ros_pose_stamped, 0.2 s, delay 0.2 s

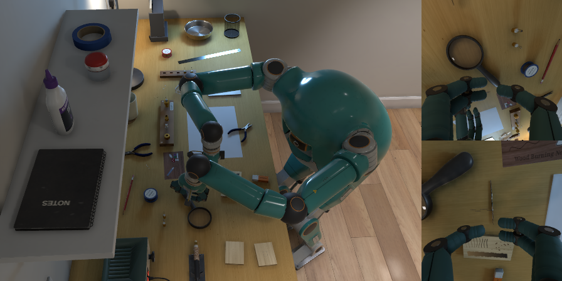R 489 -63 37, 0 0 -100, -47 -88 0, 20, tips 0 -19 129, 12 17 130, -12 18 130. L 620 5 98, 0 -31 -95, 72 -66 22, 14, tips 0 16 129, 12 -15 131, -12 -15 131. Base. Camera 1008 780 1294, -36 -58 -73, -86 51 1
right_pose: {position: {x: 0.4886, y: -0.0631, z: 0.0373}, orientation: {x: -0.970, y: 0.245, z: 0.001, w: 0.002}}
right_gripper: {position: 0.0196}
right_thumb: {thumb_x: 0.0000, thumb_y: -0.0190, thumb_z: 0.1291}
right_index: {index_x: 0.0115, index_y: 0.0175, index_z: 0.1303}
right_middle: {middle_x: -0.0115, middle_y: 0.0180, middle_z: 0.1303}
left_pose: {position: {x: 0.6199, y: 0.0050, z: 0.0980}, orientation: {x: 0.908, y: 0.389, z: -0.060, w: 0.145}}
left_gripper: {position: 0.0140}
left_thumb: {thumb_x: 0.0000, thumb_y: 0.0161, thumb_z: 0.1294}
left_index: {index_x: 0.0115, index_y: -0.0150, index_z: 0.1307}
left_middle: {middle_x: -0.0115, middle_y: -0.0151, middle_z: 0.1307}
base: {forward: 0.0000, left: 0.0000, turn_left: 0.000}

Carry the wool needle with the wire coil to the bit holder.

right_pose: {position: {x: 0.4890, y: -0.0649, z: 0.0202}, orientation: {x: -0.971, y: 0.240, z: -0.003, w: 0.002}}
right_gripper: {position: 0.0161}
right_thumb: {thumb_x: 0.0000, thumb_y: -0.0160, thumb_z: 0.1281}
right_index: {index_x: 0.0115, index_y: 0.0154, index_z: 0.1293}
right_middle: {middle_x: -0.0115, middle_y: 0.0160, middle_z: 0.1293}
left_pose: {position: {x: 0.6199, y: 0.0051, z: 0.0979}, orientation: {x: 0.908, y: 0.389, z: -0.060, w: 0.145}}
left_gripper: {position: 0.0141}
left_thumb: {thumb_x: 0.0000, thumb_y: 0.0160, thumb_z: 0.1294}
left_index: {index_x: 0.0115, index_y: -0.0148, index_z: 0.1306}
left_middle: {middle_x: -0.0115, middle_y: -0.0160, middle_z: 0.1309}
